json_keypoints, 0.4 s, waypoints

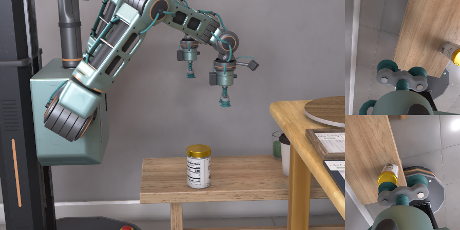R 504 4 750, 0 0 -100, 0 -100 0, 40. L 418 359 762, 2 -5 -100, 3 -100 5, 40. Camera 324 -1628 1182, 1 96 -27, 100 -2 -2
{"right": {"points": [504.3, 4.4, 869.9, 504.3, 34.3, 749.8, 504.3, -25.7, 749.9]}, "left": {"points": [415.6, 365.5, 882.0, 418.5, 329.4, 763.7, 416.9, 389.3, 760.6]}}

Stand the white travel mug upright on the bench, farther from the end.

{"right": {"points": [433.9, 80.8, 762.4, 433.9, 110.7, 642.4, 433.9, 50.7, 642.4]}, "left": {"points": [471.4, 371.4, 807.3, 502.9, 293.4, 716.7, 492.1, 345.1, 688.2]}}
